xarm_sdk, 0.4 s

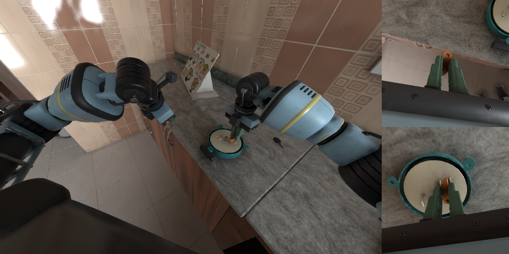R 579 -42 71, -1 0 -100, -63 -77 1, 12. L 514 208 154, 52 -5 -85, -55 -79 -28, 12. Base. Head 17 43. Camera 189 25 445, 70 22 -68, 30 -95 0
right.set_servo_cartesian([579.0, -41.7, 70.7, 179.7, 0.3, -39.3])
right.set_gripper_position(94)
left.set_servo_cartesian([514.1, 207.9, 153.8, -161.5, -26.0, -43.1])
left.set_gripper_position(92)
base.move(0.0, 0.0, 0.0)
head.move(17.3, 42.9)

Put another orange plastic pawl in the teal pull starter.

right.set_servo_cartesian([578.4, -43.4, 61.4, 180.7, 0.3, -39.3])
right.set_gripper_position(0)
left.set_servo_cartesian([514.1, 207.8, 153.8, -161.5, -26.0, -43.1])
left.set_gripper_position(0)
base.move(-0.1, -0.1, 0.0)
head.move(17.4, 43.0)
